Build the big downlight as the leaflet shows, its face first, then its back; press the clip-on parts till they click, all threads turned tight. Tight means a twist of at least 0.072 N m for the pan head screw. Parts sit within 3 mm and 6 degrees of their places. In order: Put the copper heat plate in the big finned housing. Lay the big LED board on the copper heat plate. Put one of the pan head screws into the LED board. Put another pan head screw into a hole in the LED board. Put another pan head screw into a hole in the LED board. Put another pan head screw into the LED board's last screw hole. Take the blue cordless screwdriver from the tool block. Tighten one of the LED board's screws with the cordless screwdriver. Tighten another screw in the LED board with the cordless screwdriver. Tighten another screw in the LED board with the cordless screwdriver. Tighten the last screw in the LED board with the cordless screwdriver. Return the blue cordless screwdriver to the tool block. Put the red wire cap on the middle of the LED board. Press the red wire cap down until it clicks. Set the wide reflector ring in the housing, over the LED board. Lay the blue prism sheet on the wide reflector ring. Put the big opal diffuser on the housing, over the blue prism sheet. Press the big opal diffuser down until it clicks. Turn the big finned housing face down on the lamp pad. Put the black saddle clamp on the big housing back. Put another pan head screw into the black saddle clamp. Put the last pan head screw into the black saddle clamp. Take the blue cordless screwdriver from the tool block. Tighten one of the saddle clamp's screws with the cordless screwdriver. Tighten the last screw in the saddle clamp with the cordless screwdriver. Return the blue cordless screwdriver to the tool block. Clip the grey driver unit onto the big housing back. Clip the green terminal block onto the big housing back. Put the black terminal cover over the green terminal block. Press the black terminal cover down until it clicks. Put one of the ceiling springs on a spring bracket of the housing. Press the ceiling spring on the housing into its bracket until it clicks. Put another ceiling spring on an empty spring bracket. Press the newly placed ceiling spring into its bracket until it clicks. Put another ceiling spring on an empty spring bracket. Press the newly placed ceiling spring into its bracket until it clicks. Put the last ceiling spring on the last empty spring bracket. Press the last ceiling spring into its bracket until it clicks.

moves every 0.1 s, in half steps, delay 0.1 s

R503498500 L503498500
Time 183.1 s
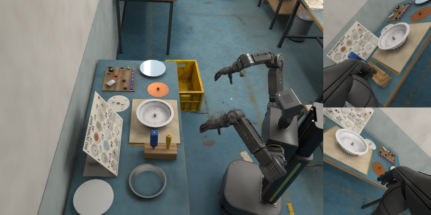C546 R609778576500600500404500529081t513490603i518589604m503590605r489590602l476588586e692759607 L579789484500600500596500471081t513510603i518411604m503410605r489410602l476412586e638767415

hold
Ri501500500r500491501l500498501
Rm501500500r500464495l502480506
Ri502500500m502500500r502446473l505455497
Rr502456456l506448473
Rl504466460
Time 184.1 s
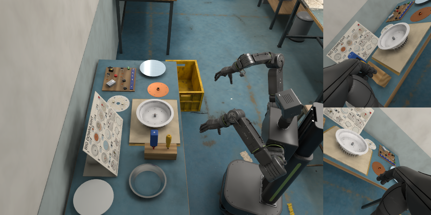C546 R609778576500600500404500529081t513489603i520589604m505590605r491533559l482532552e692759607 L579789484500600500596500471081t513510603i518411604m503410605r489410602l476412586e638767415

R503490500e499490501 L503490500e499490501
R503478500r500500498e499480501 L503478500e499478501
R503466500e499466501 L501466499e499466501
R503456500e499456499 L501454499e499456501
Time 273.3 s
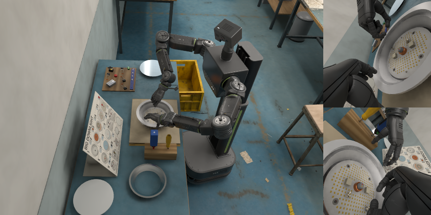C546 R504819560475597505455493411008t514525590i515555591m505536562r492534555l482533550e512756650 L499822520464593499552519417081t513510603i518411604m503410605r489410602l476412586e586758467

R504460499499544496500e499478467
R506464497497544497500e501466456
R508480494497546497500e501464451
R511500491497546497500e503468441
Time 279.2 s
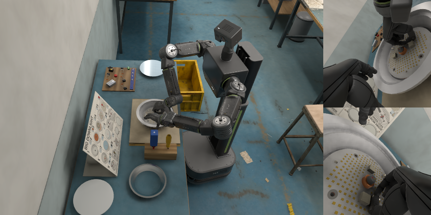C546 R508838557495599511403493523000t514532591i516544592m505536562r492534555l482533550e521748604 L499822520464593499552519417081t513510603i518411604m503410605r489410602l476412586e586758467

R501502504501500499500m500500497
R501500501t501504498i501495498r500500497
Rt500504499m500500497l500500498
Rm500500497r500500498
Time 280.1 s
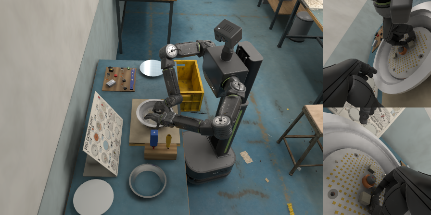C546 R508838557496599512403493523000t514531590i516543592m505536555r492534550l482534545e521748604 L499822520464593499552519417081t513510603i518411604m503410605r489410602l476412586e586758467

R501484504
R501476501
R501476501
hold
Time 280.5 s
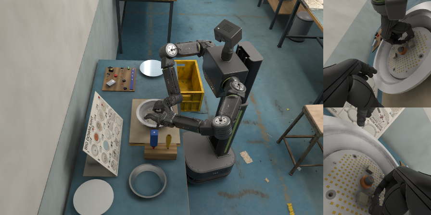C546 R508836557496599512403493523000t514531590i516543592m505537554r492535549l482534545e521747605 L499822520464593499552519417081t513510603i518411604m503410605r489410602l476412586e586758467

hold
hold
hold
R497490506500486500500
R490482510500472500500e489488531
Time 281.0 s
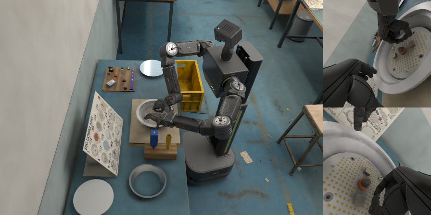C546 R508834557496599512403493523000t514531590i516543592m505537554r492535549l482534545e521746606 L499822520464593499552519417081t513510603i518411604m503410605r489410602l476412586e586758467

R477474517501460501500e483480551
R466470526501456501500e483474559
R456470530501454501500
R452474534500456500500
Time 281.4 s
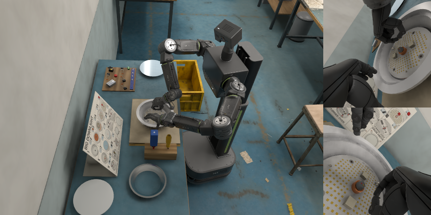C546 R503830560493599512400493500000t514531590i516543592m505537554r492535549l482534545e518741615 L499822520464593499552519417081t513510603i518411604m503410605r489410602l476412586e586758467

R449476534500456500500e483484582
R448480535500456500500e480500593
R446482537501454501500e480514599
R445486538501454501500e483522602
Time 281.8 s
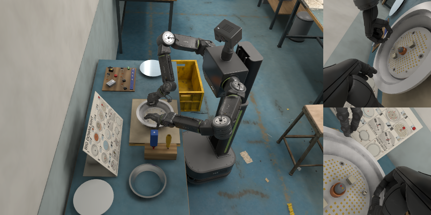C546 R494827565490599510404493475000t514531590i516543592m505537554r492535549l482534545e515740630 L499822520464593499552519417081t513510603i518411604m503410605r489410602l476412586e586758467

R449492537501454501500e487528595
R453498533501456501500e490536589
R466504526501456501500e493542575
R477510517500458503500e496542564
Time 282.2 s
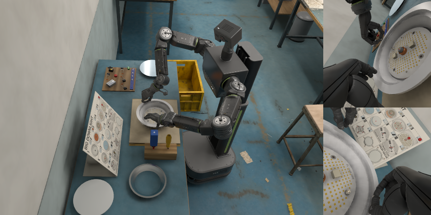C546 R486826570487599508414493450000t514531590i516543592m505537554r492535549l482534545e513745645 L499822520464593499552519417081t513510603i518411604m503410605r489410602l476412586e586758467

R490508510499470501500
hold
hold
hold
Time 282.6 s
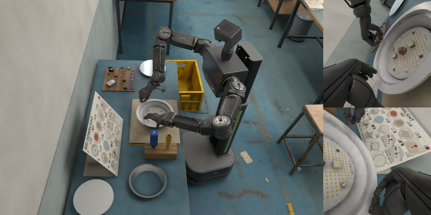C546 R484827572485599506423493436000t514531590i516543592m505537554r492535549l482534545e513748650 L499822520464593499552519417081t513510603i518411604m503410605r489410602l476412586e586758467

hold
R501500501500500500500
R501504501
R501506501
R503506500
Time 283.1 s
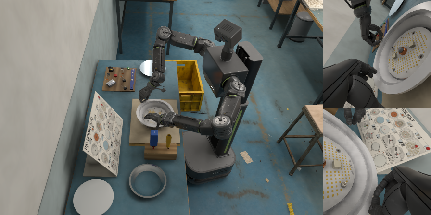C546 R484827572486599506423493436000t514531590i516543592m505537554r492535549l482534545e513748650 L499822520464593499552519417081t513510603i518411604m503410605r489410602l476412586e586758467

R501504501
R501504501
R501504501
hold
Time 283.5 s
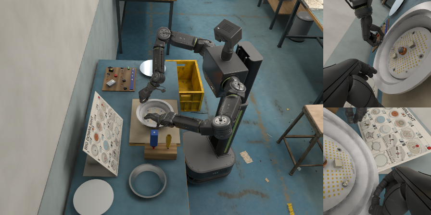C546 R484828572486599506423493436000t514531590i516543592m505537554r492535549l482534545e513749650 L499822520464593499552519417081t513510603i518411604m503410605r489410602l476412586e586758467

R501504501
hold
R501498501
hold
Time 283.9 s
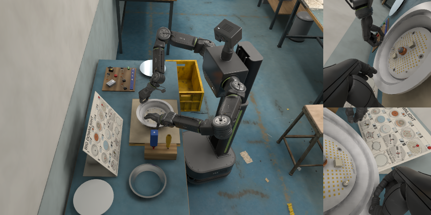C546 R484828572485599506423493436000t514531590i516543592m505537554r492535549l482534545e513749650 L499822520464593499552519417081t513510603i518411604m503410605r489410602l476412586e586758467

hold
hold
hold
R501500501
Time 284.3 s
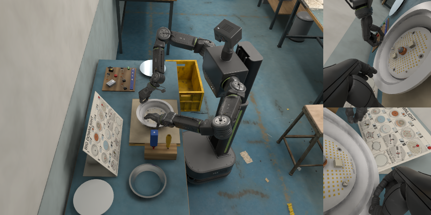C546 R484828572486599506423493436000t514531590i516543592m505537554r492535549l482534545e513749650 L499822520464593499552519417081t513510603i518411604m503410605r489410602l476412586e586758467

Rt502504499i501496497r500501499l500500499
Rt501502499i501498498
Rt499500500i499500500r500499500l500500501
Rt499499500i499501501r500499501l500500501
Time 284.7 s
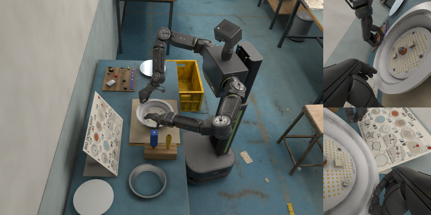C546 R483828572486599506423493436000t515531590i517543592m505537554r492535548l482534544e513749650 L499822520464593499552519417081t513510603i518411604m503410605r489410602l476412586e586758467

R501498501t499498500i499502501
Rt500497500i500503500
Rt500496500i500504500
Rt500492500i499511499m500500502r500500502l501499502
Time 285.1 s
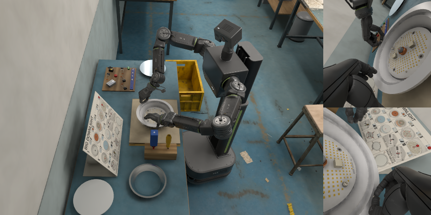C546 R483828571486599506423493436000t514529590i516545592m505537554r492534549l482534545e513749650 L499822520464593499552519417081t513510603i518411604m503410605r489410602l476412586e586758467

Rt501495500i499509500m500500505
Rt501498500m500500505l501499503
Rm500500505r500500502l500499502
Rt500501500m500500504l500499502
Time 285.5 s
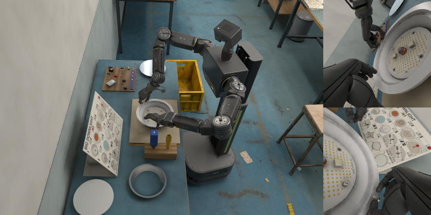C546 R483828572486599506423493436009t515524590i515555592m505537559r492534551l482533547e513749650 L499822520464593499552519417081t513510603i518411604m503410605r489410602l476412586e586758467

R503500503r500500502
R504500504r500500502l500500501
hold
R506498503r500500502l500501501
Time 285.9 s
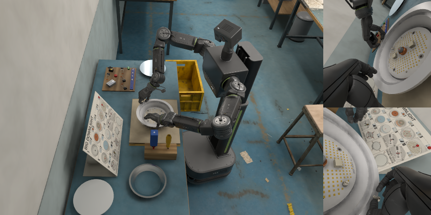C546 R484828572486599506423493436009t515525590i515555592m505537562r492534554l482532549e513749650 L499822520464593499552519417081t513510603i518411604m503410605r489410602l476412586e586758467

hold
hold
hold
hold
R500498503497498497500
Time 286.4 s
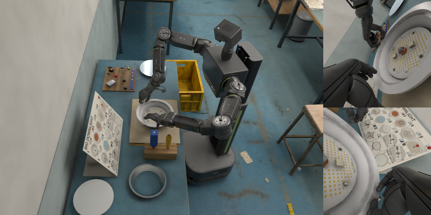C546 R484828572486599506423493436009t515525590i515555592m505537562r492534555l482533550e513749650 L499822520464593499552519417081t513510603i518411604m503410605r489410602l476412586e586758467

R500496503493498493500
R500496503483498486500
R499496504476500479500
R499498504470500473500
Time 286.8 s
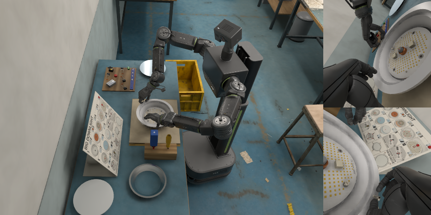C546 R484828572491600500423493436009t515525590i515555592m505537562r492534555l482533550e513750654 L499822520464593499552519417081t513510603i518411604m503410605r489410602l476412586e586758467

R497498506467500470500
R500498506465498468500
R500500506463498466500
R499500504463498466500
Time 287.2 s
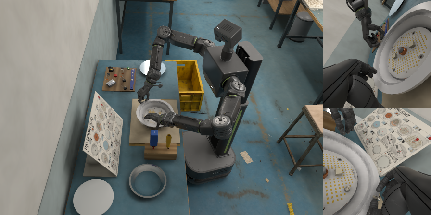C546 R484828572508598482423495437009t515525590i515555592m505537562r492534555l482533550e515753661 L499822520464593499552519417081t513510603i518411604m503410605r489410602l476412586e586758467

R499500504463500466500e506522525
R497498503463500469500e506540528
R497500503463500469500e510574541
R497500503463500469500
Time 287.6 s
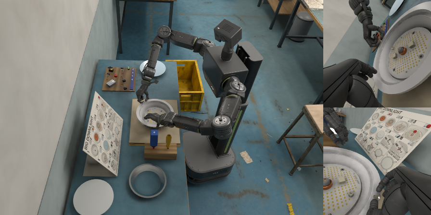C546 R484828571527589462422497437009t515525590i515555592m505537562r492534555l482533550e516759666 L499822520464593499552519417081t513510603i518411604m503410605r489410602l476412586e586758467

R499500504462500468500
R500500506462500468500
R500502506462498468500
R500502506462498468500
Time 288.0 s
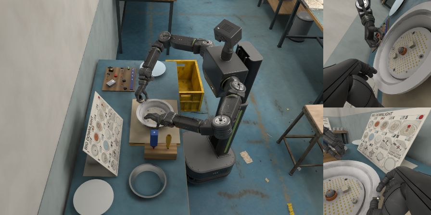C546 R484828571542572445422498438009t515525590i515555592m505537562r492534555l482533550e520777672 L499822520464593499552519417081t513510603i518411604m503410605r489410602l476412586e586758467

R501502504460498466500
R503502503462498465500
R501502501463498466500
R501502501463498469500e528580477
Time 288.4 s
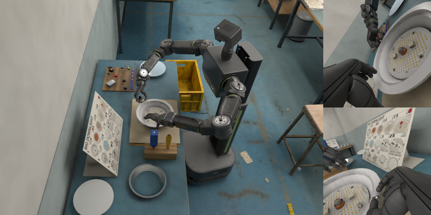C546 R484827571555549432422500437009t515525590i515555592m505537562r492534555l482533550e524791672 L499822520464593499552519417081t513510603i518411604m503410605r489410602l476412586e586758467

R501502501466500472500e530578476
R503502503473500476500
R504502501482500482500
R503500500489500489500
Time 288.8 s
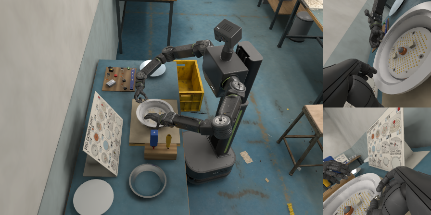C546 R484827571561527426423501437009t515525590i515555592m505537562r492534555l482533550e528801669 L499822520464593499552519417081t513510603i518411604m503410605r489410602l476412586e586758467

hold
hold
R501498501
hold
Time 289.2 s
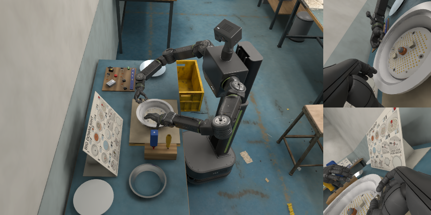C546 R484827571562522425423501436009t515525590i515555592m505537562r492534555l482533550e529803668 L499822520464593499552519417081t513510603i518411604m503410605r489410602l476412586e586758467

hold
R501498501500502500500e504510496
R503498500500504500500e507512499
R503500500500506500500e510514499
Re507514496
R503502500
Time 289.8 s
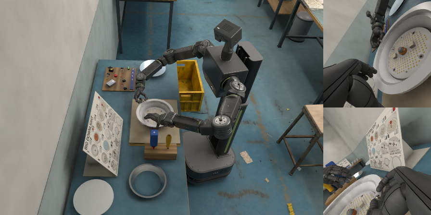C546 R484827571560522424421501438009t515525590i515555592m505537562r492534555l482533550e530805669 L499822520464593499552519417081t513510603i518411604m503410605r489410602l476412586e586758467

R503502500
R503502500
R501502501
R501502501
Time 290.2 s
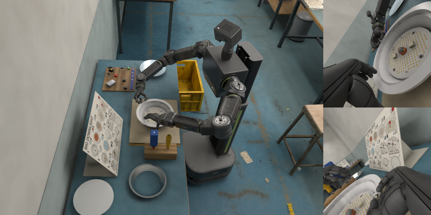C546 R484828571560522423421501439009t515525590i515555592m505537562r492534555l482533550e531805668 L499822520464593499552519417081t513510603i518411604m503410605r489410602l476412586e586758467

R501502501
R501504501i500499499
R501498501i499499499
hold
R501498501t499500500
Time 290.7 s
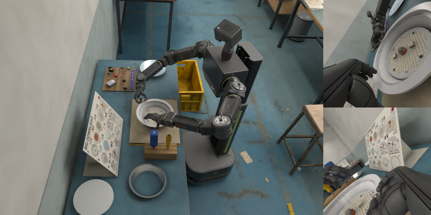C546 R484828571560523423421501439008t515525590i515554591m505537562r492534555l482533550e531806668 L499822520464593499552519417081t513510603i518411604m503410605r489410602l476412586e586758467

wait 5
R503498500
Ri500500501
hold
hold
hold
hold
Rt500499500
Ri499501499
hold
hold
R501500501
Ri500499500
hold
Rt500500501
R501498499
hold
R501500499t500501500i500500501
hold
hold
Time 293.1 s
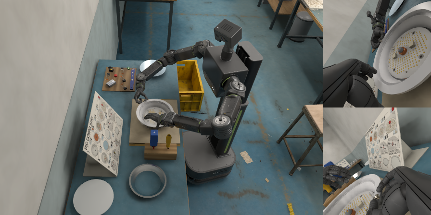C546 R484828571560522423421501439008t515525591i515554592m505537562r492534555l482533550e531806668 L499822520464593499552519417081t513510603i518411604m503410605r489410602l476412586e586758467

R503500500
Rt500504500i501495500
hold
Ri500495500
Ri500495500
Rt499502499i500495500
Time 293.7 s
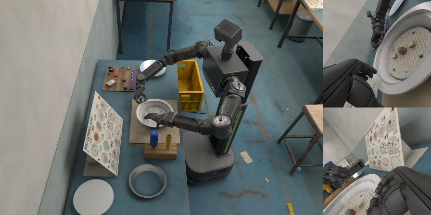C546 R484828571560523423421501439003t516528591i515549592m505537562r492534555l482533550e531806668 L499822520464593499552519417081t513510603i518411604m503410605r489410602l476412586e586758467

Rt499503499i501495499
Rt499501499i500498499
Rm500500498r500500499l500500499
Rr500500498l500500498
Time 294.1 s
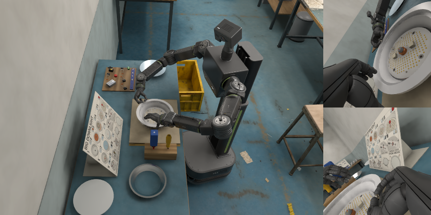C546 R484828571560523423421501439001t515528591i515546592m505537562r492534555l482533550e531806668 L499822520464593499552519417081t513510603i518411604m503410605r489410602l476412586e586758467

R501496501m500500498
R501492501
R501490501
R503488500t500503499i500498499m500500499r500500499
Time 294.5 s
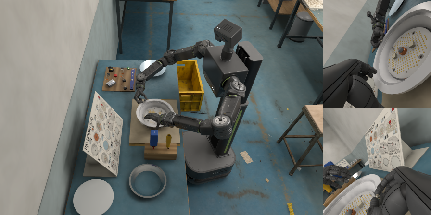C546 R484827571560523423421501439001t515528591i515546592m506537560r492534553l482533548e530805668 L499822520464593499552519417081t513510603i518411604m503410605r489410602l476412586e586758467

R503488500
hold
R501494501
hold
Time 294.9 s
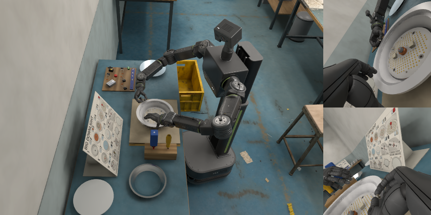C546 R484826571560522423421501439000t515529590i516546592m506537559r492534553l482533548e530805669 L499822520464593499552519417081t513510603i518411604m503410605r489410602l476412586e586758467

Ri500498500
hold
Rt500504501i501498500m500500503r500500503l501500502
Ri500498500
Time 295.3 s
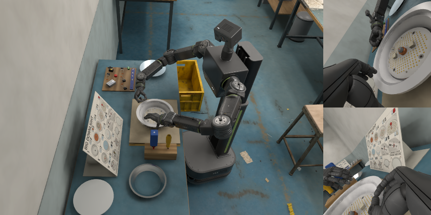C546 R484826571560522423421501439000t515531590i516544592m506537559r492534553l482533548e530805669 L499822520464593499552519417081t513510603i518411604m503410605r489410602l476412586e586758467

Rt500504501
Rt500500499i500499500l500500501
Rt500502498i501497498m500500499r500500499l500500499
Rm500500498r500500498
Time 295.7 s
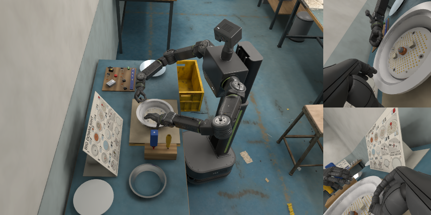C546 R484826571560522423421501439000t515533591i516543592m506537562r492534555l482533550e530805669 L499822520464593499552519417081t513510603i518411604m503410605r489410602l476412586e586758467

Rt500502499l500500498
Ri500498499m500500498r500500498
hold
L504496499500498500500
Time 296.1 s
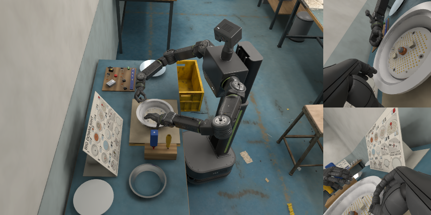C546 R484826571560522423421501439000t514533590i516543592m506537559r492534553l482533548e530805669 L499822520464593499552519417081t513510603i518411604m503410605r489410602l476412586e586758467

R501492501 L516488490500488494500
R501486501501500501500 L530476479500474489500
R496482504511504508500t500499500i500501500m500500501 L551458460501464484500
R489482509521508516500t500495500i499507500r500500502l500500501 L569442448503460483500
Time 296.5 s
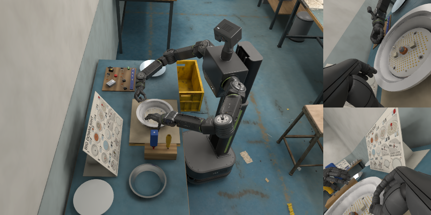C546 R484824571559524423421501439000t514533590i516543592m506537559r492534553l482533548e530803670 L503819517469595495562516424081t513510603i518411604m503410605r489410602l476412586e590753466

R483488511530512521500t500492500i498511500m499500502 L582432435504460482500
R480498514534514523500i499510500 L588428429506460483500
R486514511534514523500i499506500m500500502r500500501l500500501 L590426426506460483500
R492528509534514523500l500500501 L592426425507460482500
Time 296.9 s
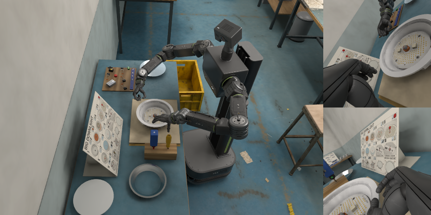C546 R481825573550545426416502445007t514526590i515554592m505537561r492534555l482533549e527795674 L517807505480598492580512441081t513510603i518411604m503410605r489410602l476412586e610753462

R496538504534512523500 L592426425508460483500
R499542501535512524500e475438500 L592428425508460483500
R500542503535512524500t500499500 L588436429510460484500
R503542503535514524500 L580446433511460483500
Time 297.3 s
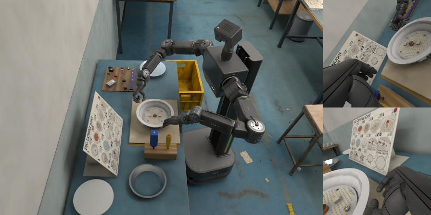C546 R479832573537565434412501452008t514525590i515554592m506537562r492534555l482533550e523786674 L532796492490599494592507462081t513510603i518411604m503410605r489410602l476412586e628760462

R504542501534512523500 L564464448511462483500
R504542499534512523500 L547480462513464484500
R503540500534512523500 L527490479508474489500
R501534499534514525500 L514496491
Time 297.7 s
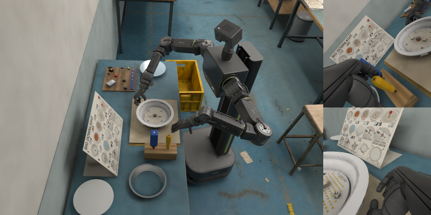C546 R480840573524581447409499458009t514524590i515554592m506537562r492534555l482533550e521782672 L541791485499600500598501483081t513510603i518411604m503410605r489410602l476412586e635764463

R501526499534514525500
R503518497533514524500
R501508499523510517500
Re496502487
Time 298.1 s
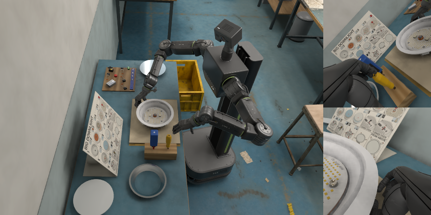C546 R479845573509592461407494464009t514524590i515554592m506537562r492534555l482533550e521787669 L542791484500600500599500485081t513510603i518411604m503410605r489410602l476412586e635764463

R501500501
hold
hold
hold
R501500501492498497500
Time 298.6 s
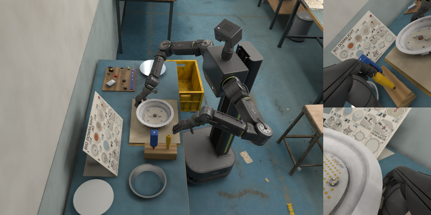C546 R479845573507593463407493465009t514524590i515554592m506537562r492534555l482533550e521787668 L542791484500600500599500485081t513510603i518411604m503410605r489410602l476412586e635764463

R501502501483494494500
R501504501477490492500
R501504501477490492500
R501502501483494494500
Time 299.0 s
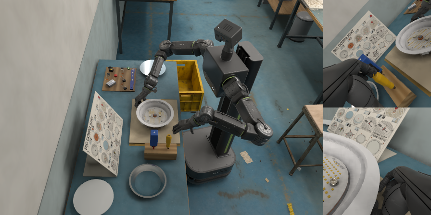C546 R480845573513588454408493462009t514524590i515554592m506537562r492534555l482533550e522787670 L542791484500600500599500485081t513510603i518411604m503410605r489410602l476412586e635764463

hold
hold
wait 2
R501500501504500501500
R503502500513500504500
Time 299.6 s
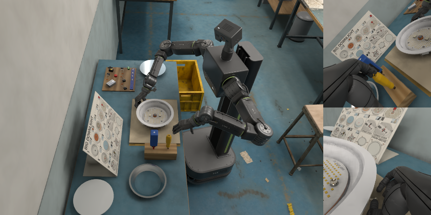C546 R480845573514586451408493461009t514524590i515554592m506537562r492534555l482533550e522788670 L542791484500600500599500485081t513510603i518411604m503410605r489410602l476412586e635764463

R503504500520500508500
R503504500525502511500
R501504501521502510500
R501504501
